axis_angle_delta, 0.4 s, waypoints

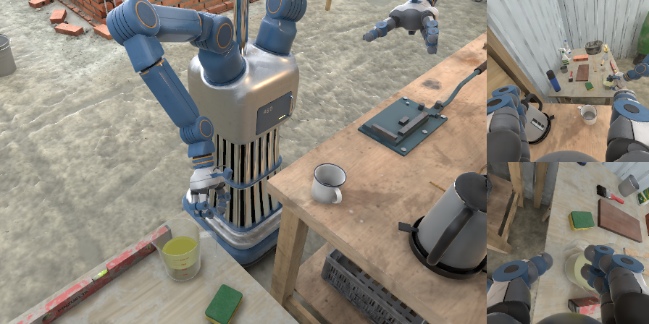R 415 -488 885, 63 -28 -72, 5 -92 39, 38, tips 0 -31 116, 15 30 117, -16 29 117. L 581 -45 1303, 25 -92 -30, -96 -20 -19, 115, tips 0 72 116, 15 -71 117, -15 -71 117. Camera 943 -880 1701, -52 49 -70, 67 74 2

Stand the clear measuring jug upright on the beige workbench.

right position: -0.2 1.0 -2.1; rotation: 0.11 -0.66 -0.75 25.2; gripper: 3.8; thumb: 0.0 0.0 0.0; index: 0.0 0.1 0.0; middle: 0.0 0.0 0.0
left position: 0.0 0.0 0.1; rotation: -0.40 -0.47 0.79 0.2
